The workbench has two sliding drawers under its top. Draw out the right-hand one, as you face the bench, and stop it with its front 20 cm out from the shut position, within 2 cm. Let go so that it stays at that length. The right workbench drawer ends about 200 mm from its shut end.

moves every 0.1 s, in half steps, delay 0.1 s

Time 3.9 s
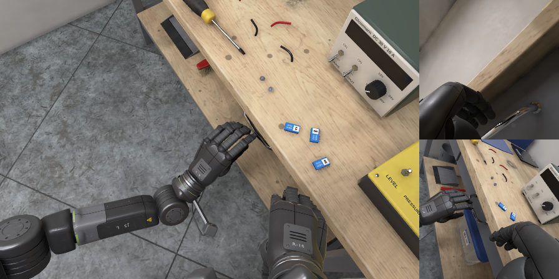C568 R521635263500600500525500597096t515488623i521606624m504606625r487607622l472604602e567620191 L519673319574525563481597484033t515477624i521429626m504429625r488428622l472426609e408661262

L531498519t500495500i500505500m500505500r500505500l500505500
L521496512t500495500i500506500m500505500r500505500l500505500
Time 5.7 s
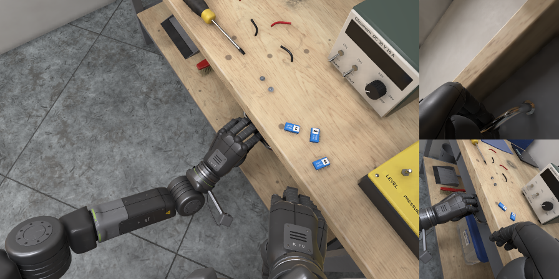C568 R521635263500600500525500597096t515488623i521606624m504606625r487607622l472604602e567620191 L524673322573526563480597484000t515458624i521448626m505451624r488441621l472447609e417657260

R496496498 L490500493m500509495r500503499
L483500490
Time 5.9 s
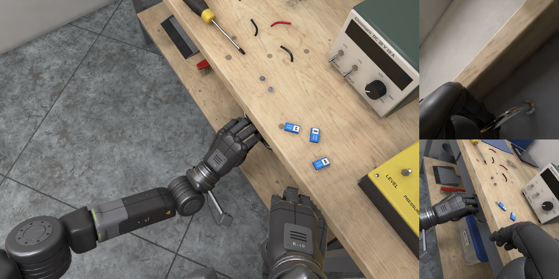C568 R521635263500600500525500597096t515488623i521606624m504606625r487607622l472604602e567620191 L524673322573526563480597484000t516458623i522449626m505451624r488442621l473446610e417657260

L474498484
L463498476
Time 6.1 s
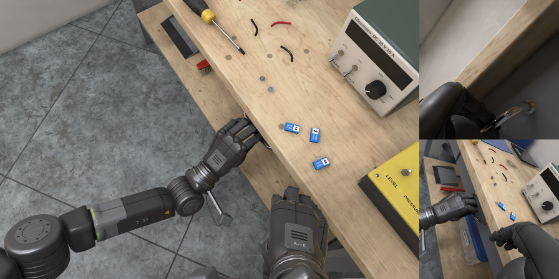C568 R521635263500600500525500597096t515488623i521606624m504606625r487607622l472604602e567620192 L524673322573526563480597484000t516458623i522448626m506451624r488441621l472447610e414658261

L453498469
R494494495 L439498461
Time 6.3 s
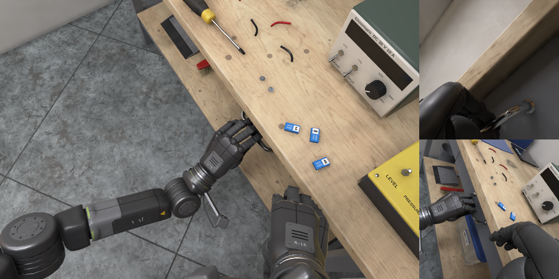C568 R521635263499600500525500597096t515488623i521606624m504606625r487607622l472604602e567620192 L522673321573526563480597484000t516458623i522448626m506451624r488441621l472447609e412659262

L430498456
L421498452
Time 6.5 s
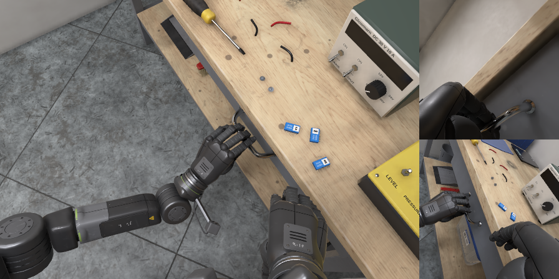C568 R521635263500600500525500597096t515488623i521606624m504606625r487607622l472604602e567620192 L514673316573526563480597484000t516458623i522449626m506451624r488441621l472447609e400664262

L418498449
R498498499 L413498446
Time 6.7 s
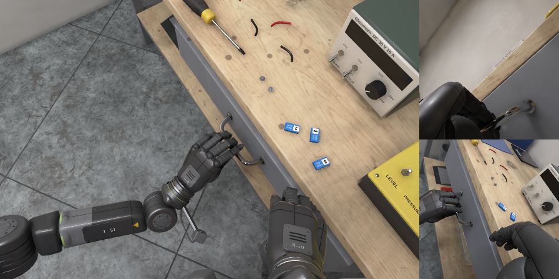C568 R521635263500600500525500597096t515488623i521606624m504606625r487607622l472604602e567620191 L506673312573526563480597484000t516458623i522449626m506451624r488441621l472447609e390667262

L413498446
L414498447
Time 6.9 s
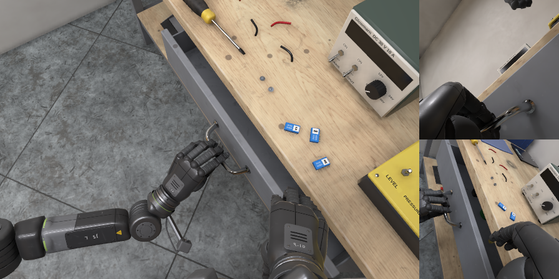C568 R521635263500600500525500597096t515488623i521606624m504606625r487607622l472604602e567620191 L498673307573526563480597484000t516458623i522449626m506451624r488441621l472447609e381670260

L422498450
L432498457
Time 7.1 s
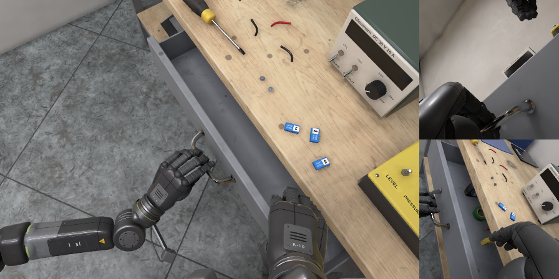C568 R521635263500600500525500597096t515488623i521606624m504606625r487607622l472604602e567620191 L490673302573526564480597484000t516458623i522449626m506451624r488441621l472447609e373671259

L443498465500502500500
L458498472
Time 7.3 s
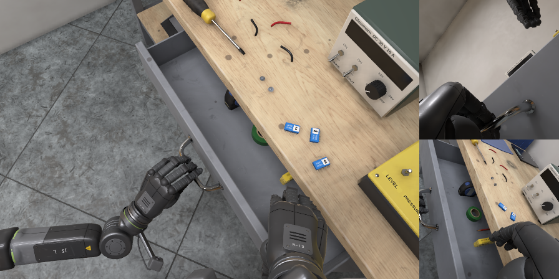C568 R521635263500600500525500597096t515488623i521606624m504606625r487607622l472604602e567620191 L485673299573526564480597484000t516458623i522449626m506451624r488441621l472448609e367672257

L468498479
L478498485
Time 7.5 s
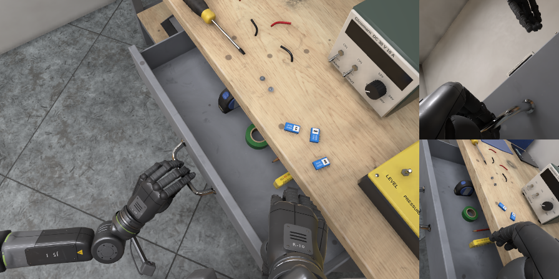C568 R521635263500600500525500597096t515488623i521606624m504606625r487607622l472604602e567620191 L482673298573526564480597484000t516458623i522449626m506451624r488441621l472448609e365672256

hold
L491498491498500499500
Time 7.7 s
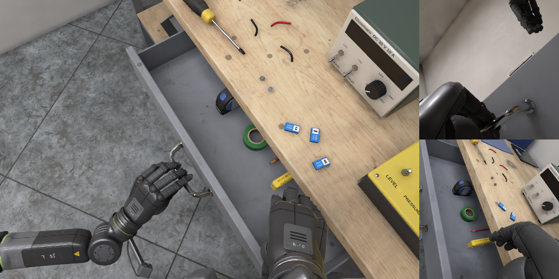C568 R521635263500600500525500597096t515488623i521606624m504606625r487607622l472604602e567620191 L482673297573526564480597484000t516458623i522449626m506451624r488441621l472448609e364672256

hold
hold
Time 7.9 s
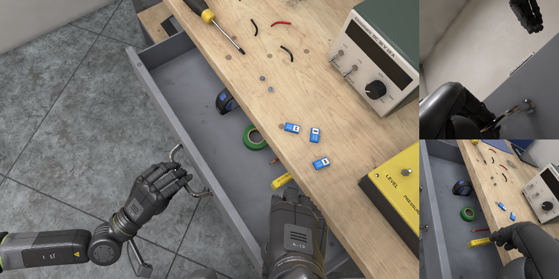C568 R521635263500600500525500597096t515488623i521606624m504606625r487607622l472604602e567620191 L482673297572526564480597484000t516458623i522449626m506451624r488441621l472448609e364672256

L492498494t504471485i497520491m499507496r500503499
L494498495t501489496i499507498m500502499r500501500l500501500
Lt500501500i499500500m501500500r500499500l500499500
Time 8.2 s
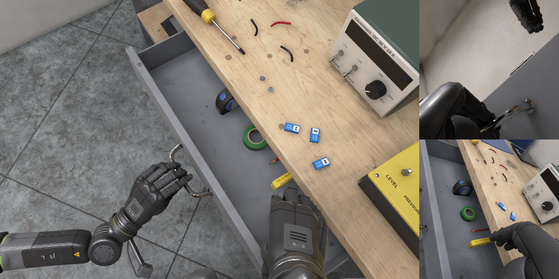C568 R521635263500600500525500597096t515488623i521606624m504606625r487607622l472604602e567620191 L482673297572526564480597484000t516458623i522448626m505451624r488441621l472448609e364672256

Lt500501500i499500500m501499500r500498500l500498500
L492500494t500501499i500500499m500498499r500498500l500497500
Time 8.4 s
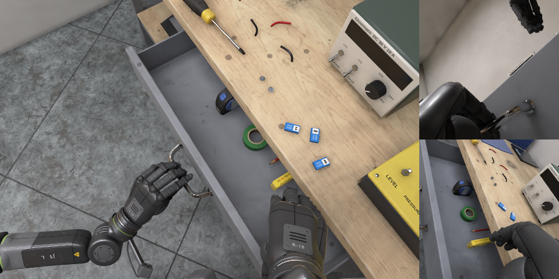C568 R521635263500600500525500597096t515488623i521606624m504606625r487607622l472604602e567620191 L482673297573526564480597484000t516460624i522446627m506450625r488440621l472447609e364672256

L490500493t500501499i501497500m500498499r500497500l500497500
R498498499 L485498489t500505499i500495498m500494499r500495500l500494500
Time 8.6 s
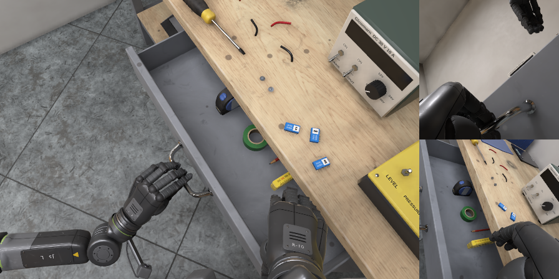C568 R521635263500600500525500597096t515488623i521606624m504606625r487607622l472604602e567620191 L481673297573526563480597484000t516461624i522444627m506448625r488439621l472445609e363672256

L476498485t499512501i500488498m500488500r500489500l500489500
L462494478t499518501i500482496m499482499r500485500l500486500
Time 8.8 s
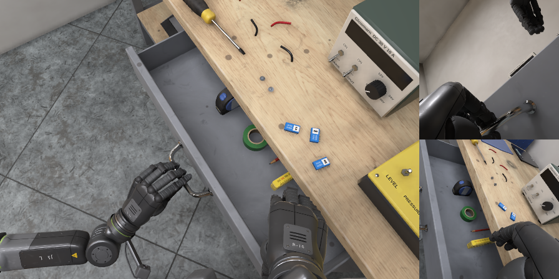C568 R521635263500600500525500597096t515488623i521606624m504606625r487607622l472604602e567620191 L480673296573526563480597483007t516464623i522442627m506441626r488435621l472442609e361672255

L450492470t499519501i499476495m499480498r500484501l500483500
L445488466t500518500i499482499m498481499r500482500l499483500
